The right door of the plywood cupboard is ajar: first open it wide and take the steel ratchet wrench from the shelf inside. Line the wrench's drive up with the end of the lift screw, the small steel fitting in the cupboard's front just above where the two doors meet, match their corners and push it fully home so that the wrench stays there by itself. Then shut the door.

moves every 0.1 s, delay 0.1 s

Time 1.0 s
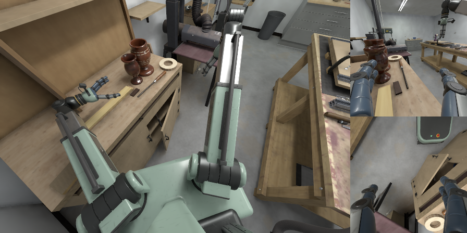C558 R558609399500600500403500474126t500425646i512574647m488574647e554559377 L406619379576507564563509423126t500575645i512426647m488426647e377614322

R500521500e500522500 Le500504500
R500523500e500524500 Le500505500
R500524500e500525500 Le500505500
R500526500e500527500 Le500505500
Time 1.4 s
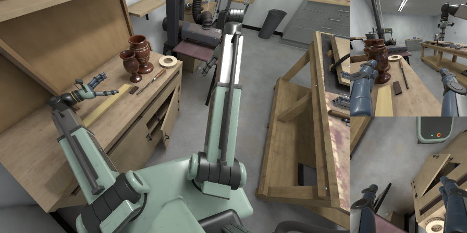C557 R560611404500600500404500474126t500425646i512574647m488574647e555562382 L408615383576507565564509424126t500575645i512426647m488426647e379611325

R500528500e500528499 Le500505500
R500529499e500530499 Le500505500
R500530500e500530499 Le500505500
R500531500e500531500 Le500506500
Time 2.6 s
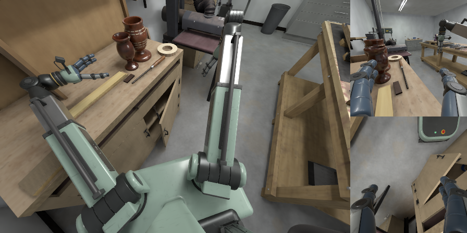C558 R560612398500600500403500474126t500425646i512574647m488574647e556563376 L409587378577507564563509423126t500575645i512426647m488426647e379589321

R500529500e500530500 Le499506501
R500527500e500529500 Le499506501
R500526500e500527500 Le499505501
R500525500e500526500 Le499505501
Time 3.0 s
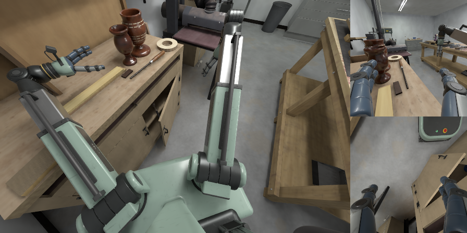C558 R559612395500600500404500473126t500425646i512574647m488574647e555563373 L408578373576507565564509424126t500575645i512426647m488426647e378581317

R500523500e500524500 Le499504501
R500522500e500523500 Le499505501
R500520500e500520500 Le499505501
R500517500e500518500 L500500500e499504501
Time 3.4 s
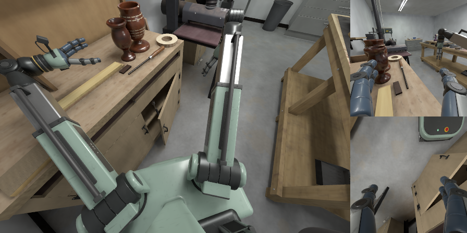C557 R558610401500600500403500474126t500425646i512574647m488574647e554560378 L406568380576507564564509423126t500575645i512426647m488426647e376573324

R500515500e500515500 Le500503500
R500513500e500513500 Le500503500
R500511500
R500508500e500509500 L500501500e500503500
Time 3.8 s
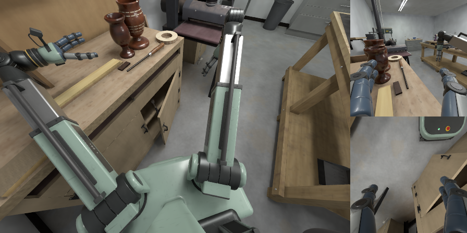C558 R560611398500600500404500474126t500425646i512574647m488574647e556560376 L409565377576507564564509424126t500575645i512426647m488426647e379570321

R500505500
hold
hold
hold
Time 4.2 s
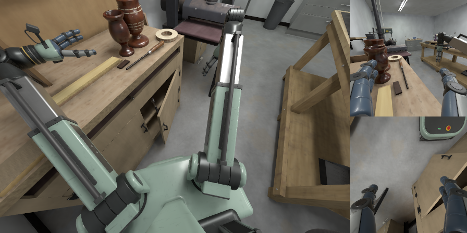C557 R556610400500600500403500474126t500425646i512574647m488574647e551560377 L404562379576507564564509424126t500575645i512426647m488426647e374567323

hold
R491506500500505501500t500511500i500488500m500488500
R482512500501511503500t500512500
R468521500502519505500t500511499i500490499m500490499
R459528500502526507500t500507499i500490499m500490499 L500499500
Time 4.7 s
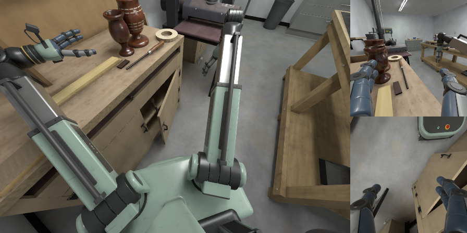C557 R553612400499600501402499480109t500436646i512562647m488562647e549562377 L404562379576507564564509424126t500575645i512426647m488426647e374567323

R451533499502532509500t500506500i500489500m500489500
R446535498502536510500t500506500i500488500m500488500
R445535497501538510500t500506500i500488500m500488500
R446533495501539510500t500507500i500495500m500495500
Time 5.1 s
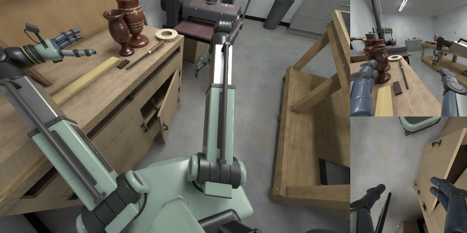C557 R538622400491599505401490513089t500444646i512550647m488550647e540571373 L404562379576507564564509424126t500575645i512426647m488426647e374567323

R450531494500540509500t500508500i500495500m500495500
R453529493500540509500t500509500
R456526493500540509500t500501500i500496500m500496500
R459524492500540509500t500511500i500487499m500487499
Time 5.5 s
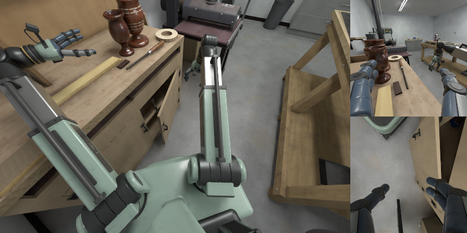C557 R522632398485598510416482551073t500453646i512544647m488544647e530580367 L404562379576507564564509424126t500575645i512426647m488426647e374567323

R462522492500540509500t500503500i500499500m500499500
R465521492499540509500t500504500i500499500m500499500
R467519492499540509500t500498499i500506500m500506500
R470518492499540509500t500499500i500504500m500504500
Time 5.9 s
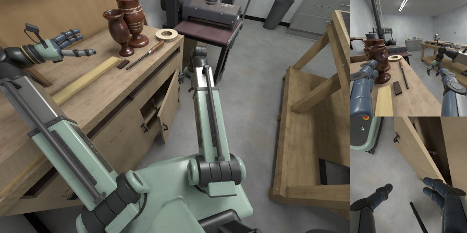C557 R510639396482597517447476581065t500457646i512539646m488539646e522587361 L404562379576507564564509424126t500575645i512426647m488426647e374567323

R472516493500540509500
R474515493500540509500
R476514494500540509500
R478512494501540509500
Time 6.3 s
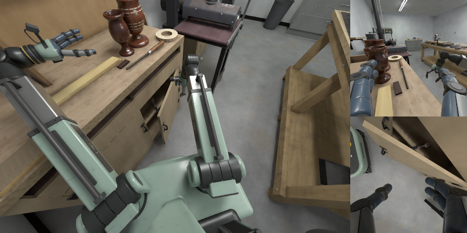C557 R502644394482595524487473595069t500456646i512543646m488543646e516592355 L404562379576507564564509424126t500575645i512426647m488426647e374567323

R480511495501540509500
R481511495502540510500
R482510496502540510500
R483509496502540510500
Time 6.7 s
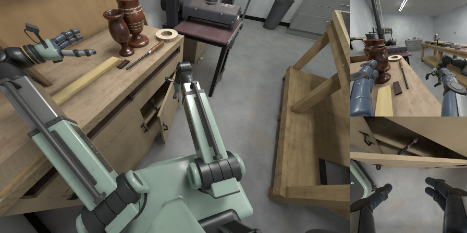C557 R496648393485593533530473591069t500456646i512543646m488543646e510596349 L404562379576507564564509424126t500575645i512426647m488426647e374567323

R483509496502540510500
R484509497503540511500
R484509497504539511500
R484509497504539511500
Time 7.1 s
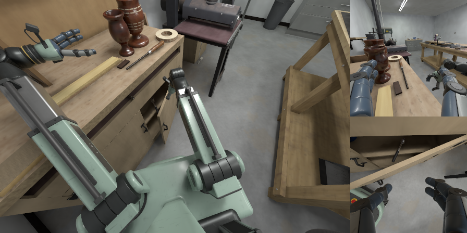C557 R491651392491591540568476570069t500456646i512543646m488543646e503599344 L404562379576507564564509424126t500575645i512426647m488426647e374567323

R484510497504539511500
R484511497504539512500
R483512497505539512500
R483513496505539512500
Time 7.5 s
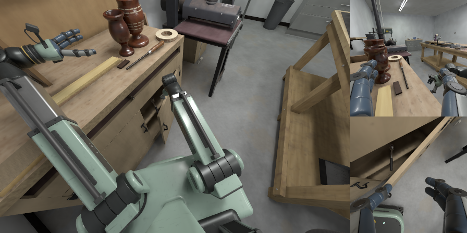C557 R486654391498589546592483535069t500456646i512543646m488543646e496603340 L404562379576507564564509424126t500575645i512426647m488426647e374567323

R482515495505539511500
R482518495505539511500
R483528494506534509500
R487538495507528507500
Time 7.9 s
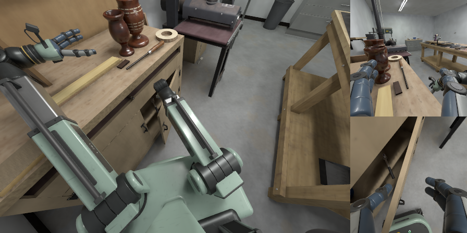C557 R481659390508586550600494495069t500456646i512543646m488543646e488608338 L404562379576507564564509424126t500575645i512426647m488426647e374567323

R493546495507518504500
R500547496506510502500
R509536497502505499500
R518523498497502498500
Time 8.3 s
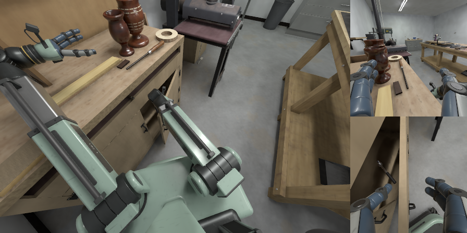C557 R479672389515583553597499475069t500456646i512543646m488543646e484620336 L404562379576507564564509424126t500575645i512426647m488426647e374567323

R526510500493500497500
R533503502490498497500
R540499506489495497500
R546498510489492498500
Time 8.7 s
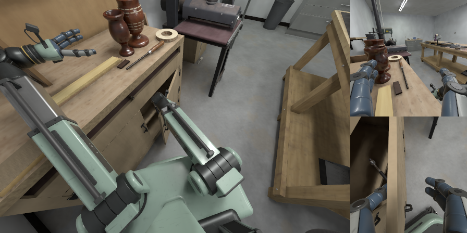C557 R485676389517586549597495474071t500455646i512543646m488543646e488621338 L404562379576507564564509424126t500575645i512426647m488426647e374567323

R554498515489489499500
R560498520491486500500
R566498525495484500500
R569499528499482500500t500502499
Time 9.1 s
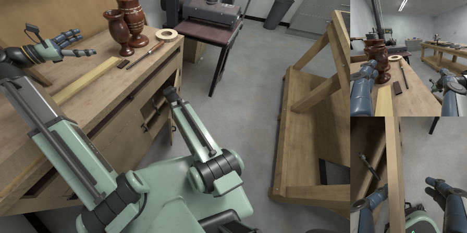C557 R502676393513591540599492487070t500455646i512543646m488543646e505618346 L404562379576507564564509424126t500575645i512426647m488426647e374567323

R571499529503482498500
R572498528505482496500
R574497525504482494500
R575496521501481492500t500501500
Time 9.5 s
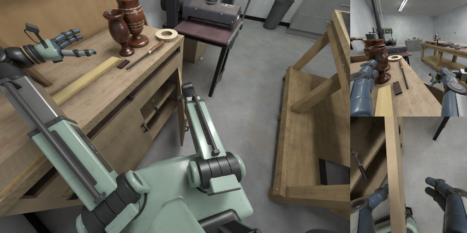C557 R523676402506590543599490506069t500456645i512543646m488543646e525619351 L404562379576507564564509424126t500575645i512426647m488426647e374567323

R575496520499481490500
R574495521497482488500
R573495524497482486500t500501501
R571495526497483485500
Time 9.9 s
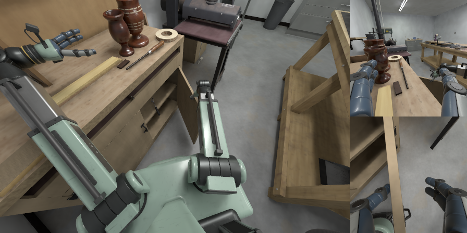C557 R543675408506590544596482523069t500456645i512543646m488543646e538618356 L404562379576507564564509424126t500575645i512426647m488426647e374567323

R569495530498483485500
R566495533499483484500
R562494536500483484500
R557494537502484484500
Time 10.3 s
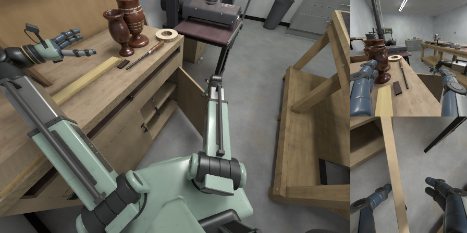C557 R567674418513589543584467543069t500456646i512543646m488543646e555618368 L404562379576507564564509424126t500575645i512426647m488426647e374567323

R551494537503486485500
R545495536504487485500
R539496534505488486500t500499500
R534496532506489487500
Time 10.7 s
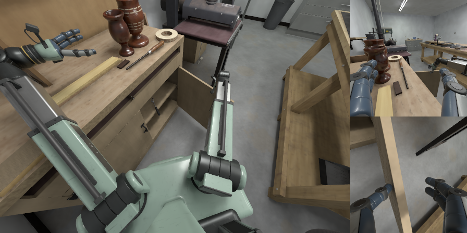C557 R583672429520586548570454554069t500457646i512543646m488543646e565618377 L404562379576507564564509424126t500575645i512426647m488426647e374567323

R530496529506490488500
R526496528506490489500
R523497526505491491500
R520497524505492492500
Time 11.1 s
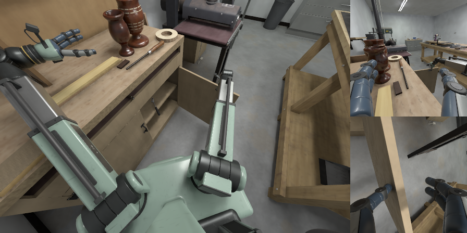C557 R592671438524580555558443558070t500455646i512543646m488543646e570621382 L404562379576507564564509424126t500575645i512426647m488426647e374567323

R517497522505493493500
R515498520504493493500
R514498519504494494500
R513498518504494494500
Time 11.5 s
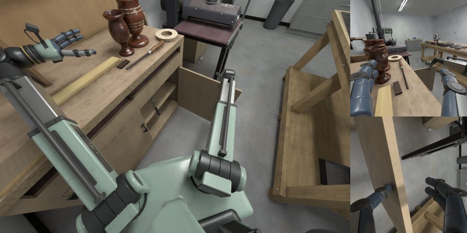C557 R597670445525576560549437560070t500455646i512543646m488543646e573622384 L404562379576507564564509424126t500575645i512426647m488426647e374567323

R512498517504495495500
R511498516504495495500
R510498515504495496500
R509498514503495496500
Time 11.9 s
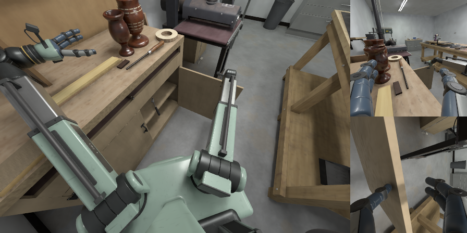C557 R601670451526572565541431560070t500455646i512543646m488543646e577624388 L404562379576507564564509424126t500575645i512426647m488426647e374567323

R507498511
R504498507501498498500
R502499503
hold
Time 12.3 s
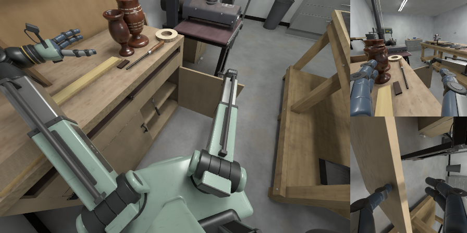C557 R604669454526570567537429560070t500455646i512543646m488543646e579625390 L404562379576507564564509424126t500575645i512426647m488426647e374567323

hold
R497489494t500505500i500495500m500495500
R491481487t500510500
R475482481500500502500t500505500i500495500m500495500
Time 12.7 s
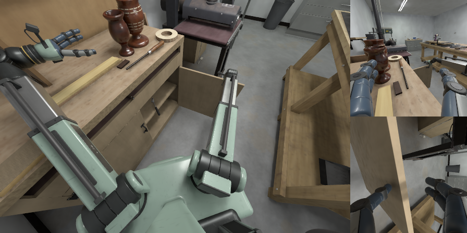C557 R603668453526569567537429560066t500458646i512541646m488541646e578623388 L404562379576507564564509424126t500575645i512426647m488426647e374567323

R457491477500500504500t500505499i500495500m500495500
R439505477500500507500t500503499i500497500m500497500
R428515476499500509500t500512498i500492499m500492499
R421522477499500511500t500504500i500497500m500497500
